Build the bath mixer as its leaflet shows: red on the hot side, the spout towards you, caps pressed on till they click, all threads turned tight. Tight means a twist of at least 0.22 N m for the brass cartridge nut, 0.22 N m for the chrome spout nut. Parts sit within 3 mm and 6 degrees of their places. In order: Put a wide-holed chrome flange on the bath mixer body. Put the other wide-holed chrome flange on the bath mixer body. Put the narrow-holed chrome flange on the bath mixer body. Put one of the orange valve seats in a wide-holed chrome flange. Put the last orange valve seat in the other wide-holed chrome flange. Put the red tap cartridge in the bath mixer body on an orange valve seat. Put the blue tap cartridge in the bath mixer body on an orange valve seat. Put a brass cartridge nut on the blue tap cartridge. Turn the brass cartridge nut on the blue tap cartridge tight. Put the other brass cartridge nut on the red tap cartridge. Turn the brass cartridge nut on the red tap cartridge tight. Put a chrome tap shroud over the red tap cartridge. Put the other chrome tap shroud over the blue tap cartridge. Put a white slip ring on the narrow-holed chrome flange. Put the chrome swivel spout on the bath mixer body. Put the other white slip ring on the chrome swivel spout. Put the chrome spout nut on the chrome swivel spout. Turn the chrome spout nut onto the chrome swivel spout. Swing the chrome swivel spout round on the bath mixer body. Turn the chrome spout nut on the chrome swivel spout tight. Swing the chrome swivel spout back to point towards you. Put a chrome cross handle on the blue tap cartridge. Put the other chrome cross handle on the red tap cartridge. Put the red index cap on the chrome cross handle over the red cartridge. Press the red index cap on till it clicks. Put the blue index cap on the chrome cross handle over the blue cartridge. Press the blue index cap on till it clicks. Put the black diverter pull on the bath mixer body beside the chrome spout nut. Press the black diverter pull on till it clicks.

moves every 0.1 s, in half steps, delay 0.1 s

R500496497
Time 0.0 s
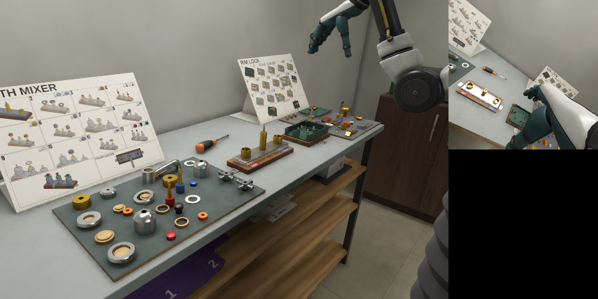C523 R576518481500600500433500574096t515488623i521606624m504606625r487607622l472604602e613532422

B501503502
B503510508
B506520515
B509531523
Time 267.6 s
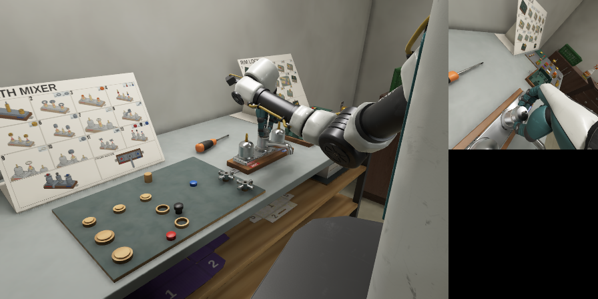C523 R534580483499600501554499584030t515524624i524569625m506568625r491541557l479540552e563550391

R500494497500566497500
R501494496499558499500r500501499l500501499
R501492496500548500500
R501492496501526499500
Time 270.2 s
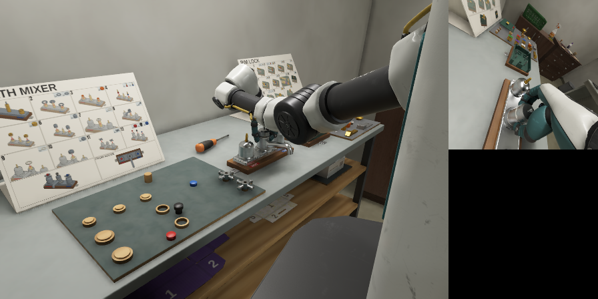C523 R534586483500600500587500549032t515523624i524570625m506569625r490540566l478539559e540539394

R501494496501480501500i499490498m500489497r500500497
R503494497500462500500m500489496r500500497l501500497
R503494497500452500500l500500498
R501494496500448500500t501520495r500500497l500500498
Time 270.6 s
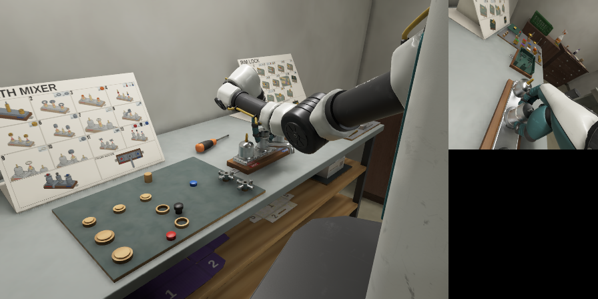C523 R534586483500600500579500561030t515524624i524570625m506569625r490540562l479540556e545544392

R501496496500448500500l500500498
R500496497500452500500t501515496i499493498m500492497
R500494497500470500500t500505499i500497499m500497499r500500501l500500501
Rt500499500i500501500m500501500
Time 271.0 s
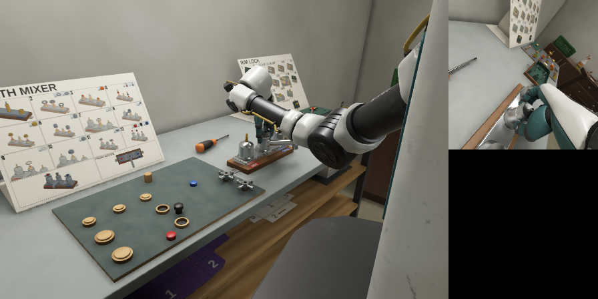C523 R534586483500600500552500585030t515524624i524569625m506569625r491540559l479540553e558551390

Rt500497500i500503500m500503500
Rt500495500i500505500m500505500
hold
R501496496t500498500m500503500
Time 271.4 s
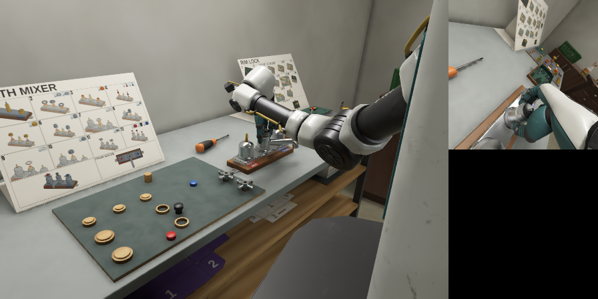C523 R533586483500600500548500588036t515521624i524573625m506572625r491540561l479540555e560551390

Rt500499500r500500502l500500502
R501494496
R500484497i499500500l500500503
R501472499r500500502
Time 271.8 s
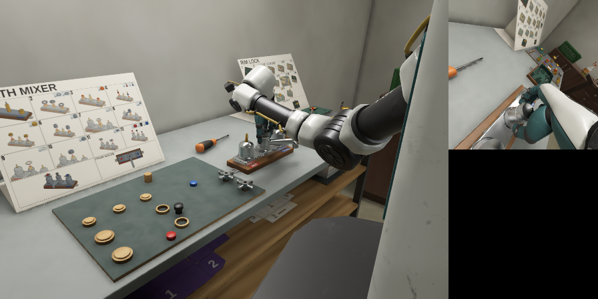C523 R534585483500600500548500588042t515518624i524575625m506575625r491540562l478540557e560551390

R501468499l500500502
R501474496501494501500t500501500r499500503l500499502
R501484496501460501500t500507499i500498500m500497499r499500502l501499501
R503492497500422500500t500501500i500501500m500499500
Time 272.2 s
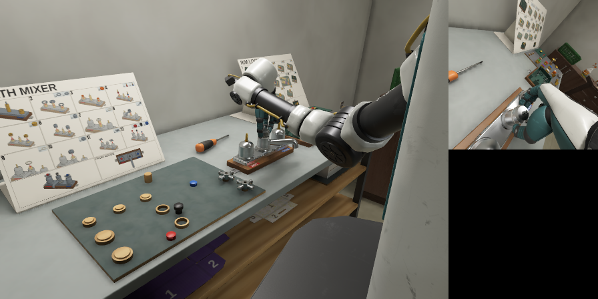C523 R533580483500600500544500590041t515519624i523575625m506575625r490540565l478539559e561550391

R503494497500404500500t500508499i500496500m500496499r500500499l500500499
R500494497500400500500t500498500i500499500m500500501r500500501l500501500
R499496496501404501500l500500501
R499496499501410501500l500500501
